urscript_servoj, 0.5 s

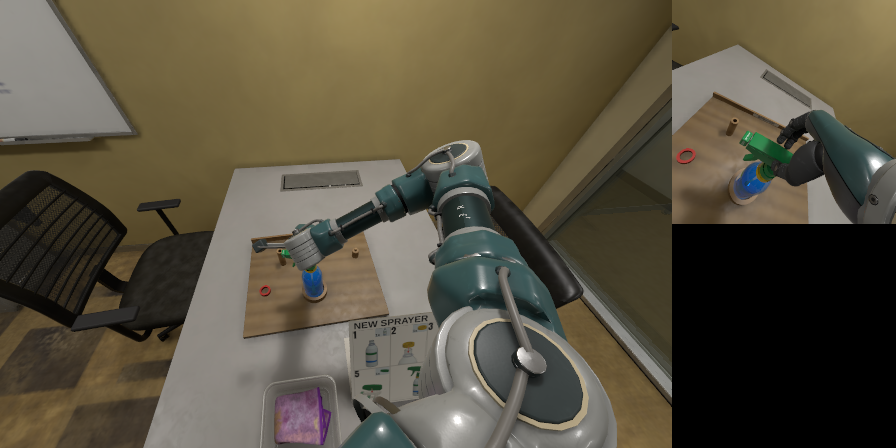R joints 83 58 -117 118 24 -77 122, 514 -248 293, 16 -1 -99, 78 -61 13, 26, tips 15 27 124, 23 68 125, 5 68 126, -10 43 56, -22 42 51. Torso joints 902. Base. Head -39 47. Camera 116 -55 873, 53 -43 -73, -63 -78 0
servoj([1.4513, 1.0069, -2.0354, 2.0548, 0.4138, -1.3353, 2.1208])
rq_move(185)
set_thumb([0.015, 0.027, 0.124])
set_index([0.023, 0.068, 0.125])
set_middle([0.005, 0.068, 0.126])
set_ring([-0.010, 0.043, 0.056])
set_little([-0.022, 0.042, 0.051])
set_torso([0.902])
set_base([0.000, 0.000, 0.0000])
set_head([-0.6820, 0.8183])

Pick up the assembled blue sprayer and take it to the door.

servoj([1.5489, 1.0387, -2.0340, 2.1146, 0.4969, -1.3685, 2.0696])
rq_move(54)
set_thumb([0.015, 0.000, 0.124])
set_index([0.023, 0.096, 0.125])
set_middle([0.006, 0.095, 0.125])
set_ring([-0.010, 0.040, 0.065])
set_little([-0.021, 0.039, 0.059])
set_torso([0.901])
set_base([0.000, 0.000, -0.0001])
